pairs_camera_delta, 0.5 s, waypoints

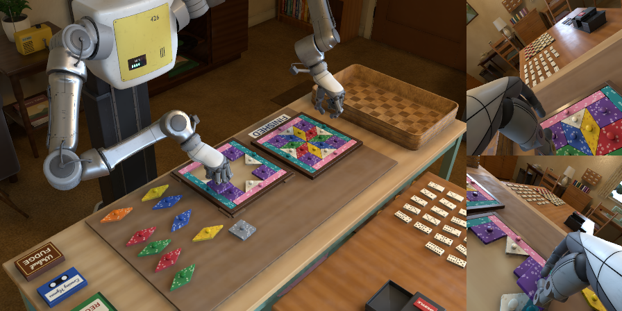R -44 79 1602, 12 75 65, 86 25 -45, 0, tips 18 39 122, 19 62 124, 7 47 74, -11 44 66. L 319 -138 1766, 0 80 60, -76 -39 52, 11, tips 17 -32 122, 18 -70 124, 7 -47 80, -11 -44 71. Base. Camera 1092, 0 -80 -60

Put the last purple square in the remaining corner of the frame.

R: position x=-57 y=-51 z=+74 rotation rx=+0.8 ry=-2.0 rz=-1.7 thumb thumb_x=+0 thumb_y=+3 thumb_z=-1 index index_x=+0 index_y=-3 index_z=-2 middle middle_x=+0 middle_y=+0 middle_z=+0 ring ring_x=+0 ring_y=+0 ring_z=+0 | L: position x=+0 y=-1 z=-1 grip=+1 thumb thumb_x=+0 thumb_y=+0 thumb_z=+0 index index_x=+0 index_y=-1 index_z=+0 middle middle_x=+0 middle_y=+0 middle_z=+0 ring ring_x=+0 ring_y=+0 ring_z=-1 | base forward=+0 left=+0 turn_left=+0.0
